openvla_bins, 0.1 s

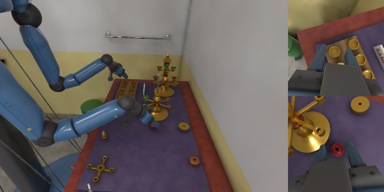R 49 130 807, 54 44 71, 55 46 -70, 52. L -155 -148 1175, 34 34 88, 84 30 -45, 48. Base. Camera 596, 2 -84 -54

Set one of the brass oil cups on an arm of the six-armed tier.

129 132 132 128 128 128 142 128 128 128 128 128 128 132 128 128 128
